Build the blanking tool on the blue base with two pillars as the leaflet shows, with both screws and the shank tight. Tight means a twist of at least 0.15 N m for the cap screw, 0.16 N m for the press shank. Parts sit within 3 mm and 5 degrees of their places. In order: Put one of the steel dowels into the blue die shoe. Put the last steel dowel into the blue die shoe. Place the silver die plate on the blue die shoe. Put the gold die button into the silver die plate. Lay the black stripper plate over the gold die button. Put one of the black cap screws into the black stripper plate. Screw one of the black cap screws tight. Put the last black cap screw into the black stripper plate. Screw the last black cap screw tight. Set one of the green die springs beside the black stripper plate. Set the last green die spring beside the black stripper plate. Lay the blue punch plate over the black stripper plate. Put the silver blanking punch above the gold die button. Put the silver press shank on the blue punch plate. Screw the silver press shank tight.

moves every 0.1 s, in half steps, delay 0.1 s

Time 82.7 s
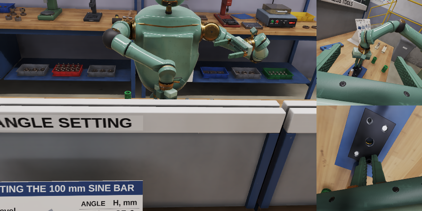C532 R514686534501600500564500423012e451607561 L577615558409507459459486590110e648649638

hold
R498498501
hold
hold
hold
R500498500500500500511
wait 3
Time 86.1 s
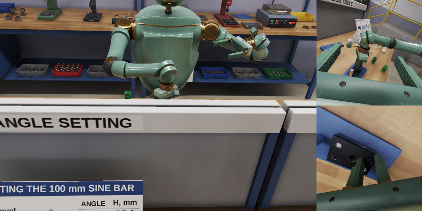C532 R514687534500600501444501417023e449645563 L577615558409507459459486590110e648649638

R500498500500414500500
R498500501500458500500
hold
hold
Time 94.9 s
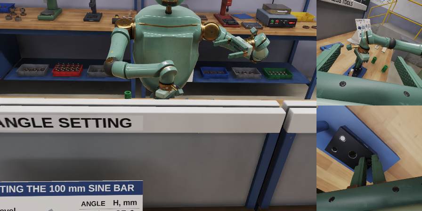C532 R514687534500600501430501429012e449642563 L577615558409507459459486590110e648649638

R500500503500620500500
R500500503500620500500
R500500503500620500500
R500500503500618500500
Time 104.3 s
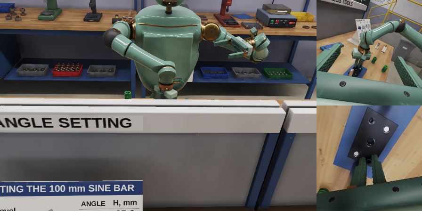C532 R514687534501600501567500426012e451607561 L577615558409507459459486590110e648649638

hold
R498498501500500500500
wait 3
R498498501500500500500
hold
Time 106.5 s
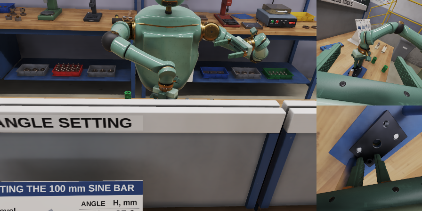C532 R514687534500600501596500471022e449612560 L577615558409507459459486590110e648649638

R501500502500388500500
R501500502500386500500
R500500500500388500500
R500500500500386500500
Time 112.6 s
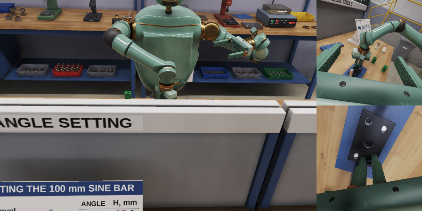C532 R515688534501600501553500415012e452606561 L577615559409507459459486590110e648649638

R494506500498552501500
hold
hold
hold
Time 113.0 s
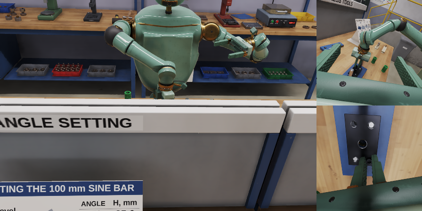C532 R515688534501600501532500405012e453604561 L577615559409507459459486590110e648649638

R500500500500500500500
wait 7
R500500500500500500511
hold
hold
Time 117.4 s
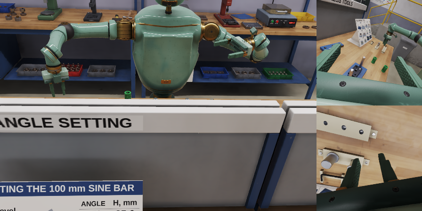C532 R379677546500600501583500555037e380619618 L577614559409507459459486590110e648649638

R399512507498460501500
R397510509498460501500
R397510509501460502500
R400512509501460502500
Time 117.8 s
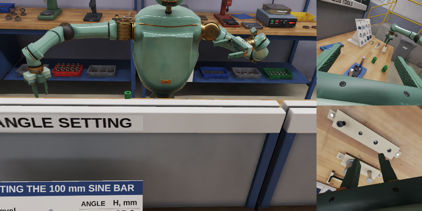C532 R356679549500600501563499578037e380620616 L577614559409507459459486590110e648649638

R407514505498464501500e512494461
R426522505498472501500
R450524503498480504500
R476518499
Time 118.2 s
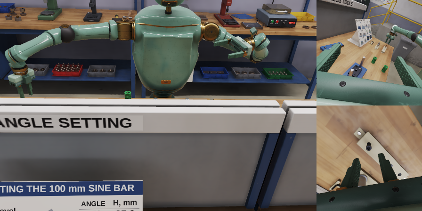C532 R341684550500600501545499589037e383620608 L577615558409507459459486590110e648649638

hold
hold
R500498500500500500500
hold
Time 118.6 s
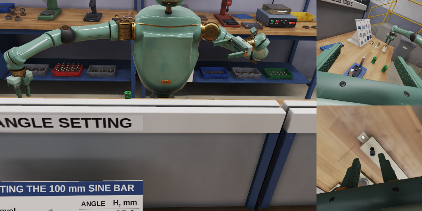C532 R340685550499600500544500590037e384621607 L577615559409507459459486590110e648649638

hold
R504514507
R505530515
R502534512499500498500
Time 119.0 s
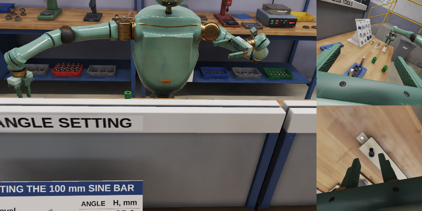C532 R340688551499600501544500590037e383621609 L577615559409507459459486590110e648649638

R501530504
R501518502
hold
hold
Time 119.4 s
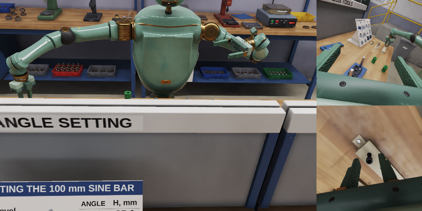C532 R340692552500600500544500590037e383623609 L577615558409507459459486590110e648649638

R498498501500500500463
hold
hold
hold
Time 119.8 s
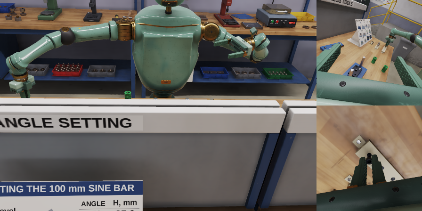C532 R340692552500600500544500590012e383623609 L577615559409507459459486590110e648649638

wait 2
R500478500
R504456499500498500500
R520442502500490500500
R543440501500480500500
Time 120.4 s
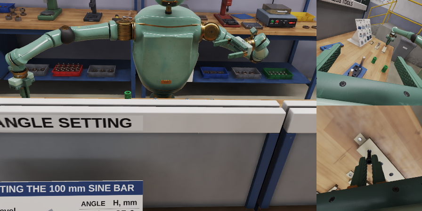C532 R342684552500600500541500591012e382621612 L577615558409507459459486590110e648649638

R568460500502466499500
R590482497502456499500
R598494498502452499500
R599494499500452497500
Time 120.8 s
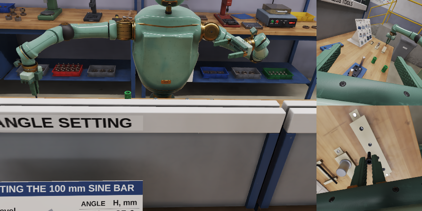C532 R359678551499600500512500599012e379620621 L577615558409507459459486590110e648649638

R599496499500450497500
R601496498502450499500
R598496498502450499500
R598494498502450499500
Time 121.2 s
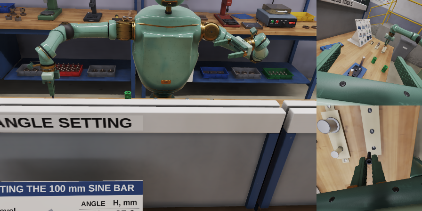C532 R380677551499600500476500597012e379621623 L577615558409507459459486590110e648649638

R599494499502450499500
R599496499502450499500
R600496497500450497500
R600496497500450497500
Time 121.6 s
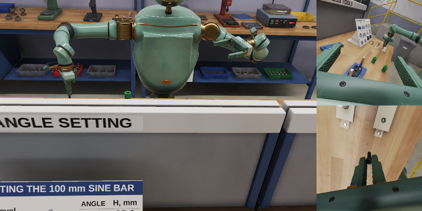C532 R401676550499600499442500582012e380620619 L577615559409507459459486590110e648649638

R599496499502450499500e509486461
R599494499502450499500
R598492498502452499500
R598496498502452499500
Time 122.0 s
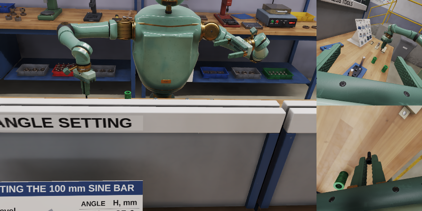C532 R422675549499600500417500555012e383617610 L577615559409507459459486590110e648649638

R598496498502452499500
R595494498502452499500e530486440
R595492498499450498500e538486436
R595492498499452498500e540484439
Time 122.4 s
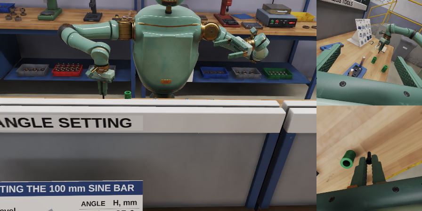C532 R443674549499600500402499521012e389615596 L577615559409507459459486590110e648650638

R598494498500452500500e549488434
R598494498500452500500
R597496499502452499500
R595494498500452497500
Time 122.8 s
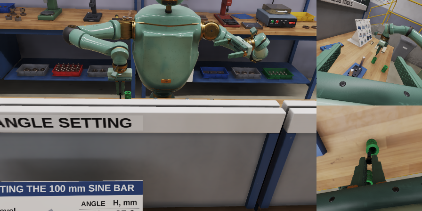C532 R465673548499600500401499485012e401613582 L577615559409507459459486590110e648649639

R597494496499450498500
R597494496500450500500
R595494498500452500500
R597494496499452498500
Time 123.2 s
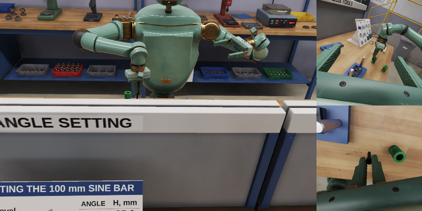C532 R486672548499600501414499449012e418613570 L577615558409507459459486590110e648649639

R595494498499452498500
R597494496500452500500
R598494495500452500500e592502469
R604494493499454498500
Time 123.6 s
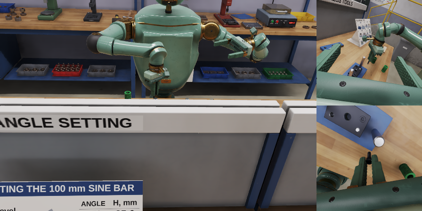C532 R504671547499600501434500425012e432614564 L577615559409507459459486590110e648649639

R605496481499462498500
R600498475499472498500
R571518479499486498500
R538534483
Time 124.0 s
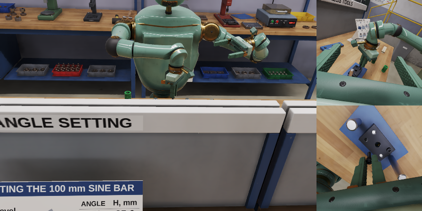C532 R528672543499600501456500410012e457617559 L577615559409507459459486590110e648649638

R514528488
hold
R500500500
hold
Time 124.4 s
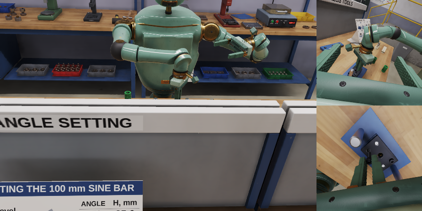C532 R529675542500600500456500410012e460620559 L577615559409507459459486590110e648649638

R500502500500500500500
R498508501
R500512503502500499500
R501514502
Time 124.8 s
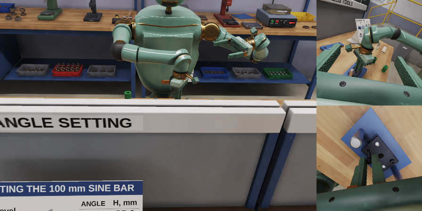C532 R530677542500600501456501410012e459621559 L577615558409507459459486590110e648649638

R501518502
R501524502
R500530503
R500532503499500498500
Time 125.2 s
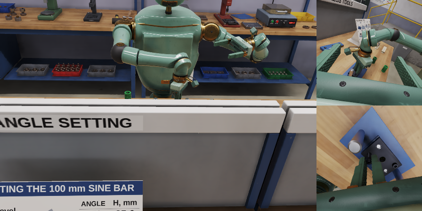C532 R530682542500600501456501410012e460625560 L577615558409507459459486590110e648649638

R500530500
R500518500
hold
hold
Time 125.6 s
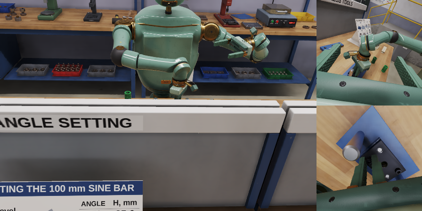C532 R530686542501600500456501410012e460628560 L577614559409507459459486590110e648649638

R501504502500548500500
R498504501500596500500
R498504501502612499500
R500504503502616499500e504464499
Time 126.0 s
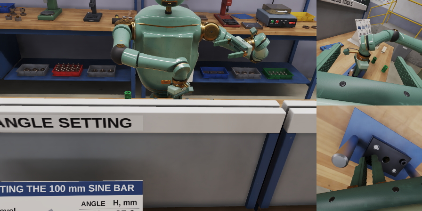C532 R530686542501600501415501447012e460624560 L577615559409507459459486590110e648649638

R500504503500618500500
R500504503500616500500
R498504501500614500500
R498504501500616500500
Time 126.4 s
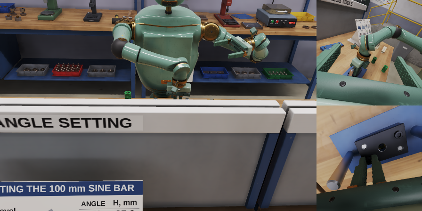C532 R530686542501600500405501530012e461616560 L577615559409507459459486590110e648649638

R498504501502616499500
R498504501502618499500e512462505
R498504501500616500500
R498504501500616500500
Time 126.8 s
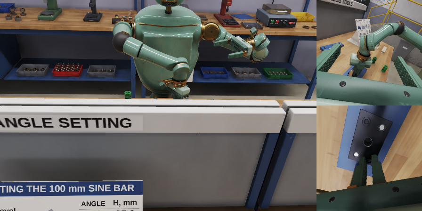C532 R530686542501600500461500592012e463608561 L577614559409507459459487590110e648649638

R498504501500616500500
R498504501500616500500e522462510
R498504501500618500500
R497502500500616500500e514480507
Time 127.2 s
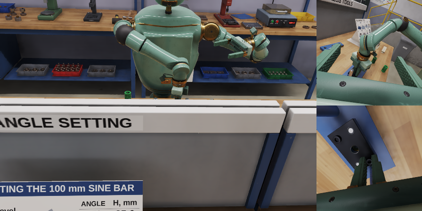C532 R530686542501600500545499589012e467601563 L577615559409507459459486590110e648650638

R497502500500616500500e510494502
R497502500500616500500e504496502
R497502500500616500500e504502499
R497502500500616500500e499504498
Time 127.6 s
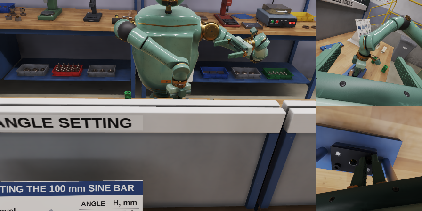C532 R530686542501600501597499524012e468599563 L577615559409507459459486590110e648649638

R497502500500616500500e499504498
R497502500499616498500e497500500
R497502500499618498500
R497502500500608500500
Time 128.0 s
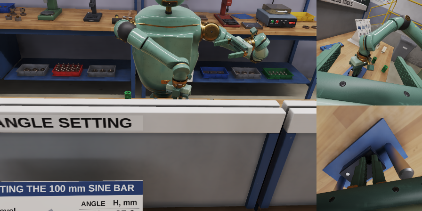C532 R530686542501600501581499442012e469598564 L577614559409507459459486590110e648649638

R496502498500568500500
R496502498500526500500
hold
hold
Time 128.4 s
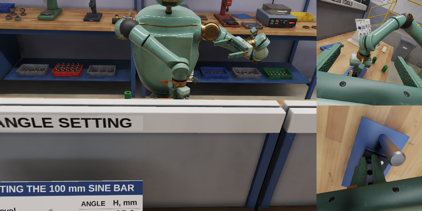C532 R530686542502600501560500420012e470596565 L577615559409507459459486590110e648649638

R500500500500500500500
hold
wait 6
R500500500500500500511
hold
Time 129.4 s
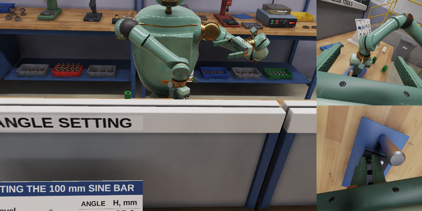C532 R530686542502600501560500420012e470596565 L577615559409507459459486590110e648649638

hold
R498500501498470501500
R497500503498422501500
R498502501501394502500
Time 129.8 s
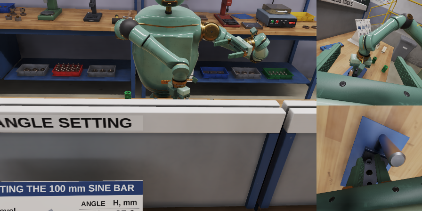C532 R530686542501600501572500431023e469599564 L577615559409507459459486590110e648649638

R499500498501386502500
R500500500500386500500
R501500502500386500500
R501500502500386500500e485528495
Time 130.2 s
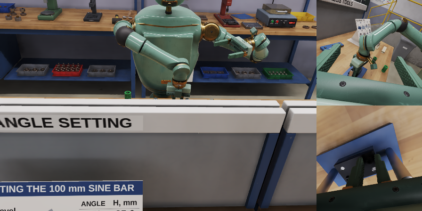C532 R530687542501600501600499509023e464607561 L577615558409507459459486590110e648649638

R500500500500386500500
R501498502500386500500
R500500500500386500500
R498500501500384500500
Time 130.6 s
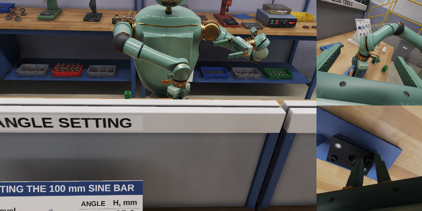C532 R530686542501600501558499581023e462614560 L577615558409507459459486590110e648649638

R500500503500386500500
R501500502500386500500
R500500500498386501500
R500498500498386501500
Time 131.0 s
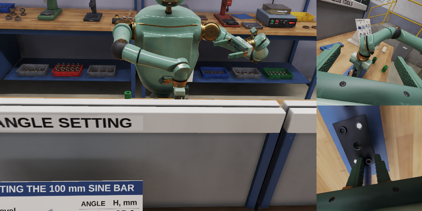C532 R530687542501600501476499597023e460622560 L577615559409507459459486590110e648649638

R501498502500384500500
R501500502500384500500
R500500500500386500500
R498500501500386500500
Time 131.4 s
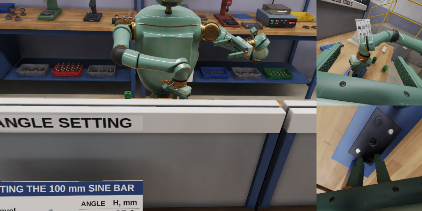C532 R530687542501600501411500545023e460629560 L577615558409507459459486590110e648649638

R500500503498386501500
R501498502498386501500
R501498502500384500500
R500500500500386500500
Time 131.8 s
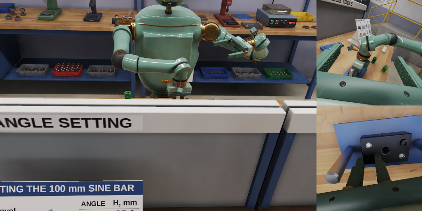C532 R530686542500600501408501461023e460635561 L577615559409507459459486590110e648649638

R500500500500388500500
R500500500500386500500
R500500500500386500500
R501498502498414501500
